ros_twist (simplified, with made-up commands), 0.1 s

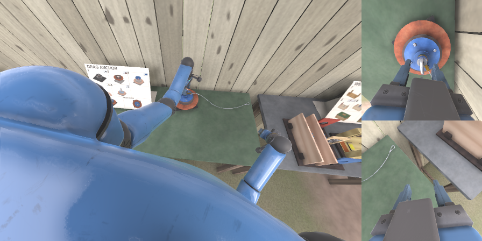R 564 -294 157, 64 -10 -76, -15 -99 0, 59. L 660 296 135, 0 0 -100, 100 -3 0, 56. Base. Camera 86 29 831, 41 22 -88, 47 -88 0

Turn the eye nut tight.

right_twist: {linear: {x: 0.000, y: 0.000, z: 0.000}, angular: {x: 0.00, y: 0.00, z: 0.00}}
right_gripper: {position: 0.059}
left_twist: {linear: {x: -0.004, y: 0.002, z: -0.003}, angular: {x: 0.00, y: 0.00, z: 0.00}}
left_gripper: {position: 0.048}
cmd_vel: {linear: {x: 0.000, y: 0.000}, angular: {z: 0.00}}
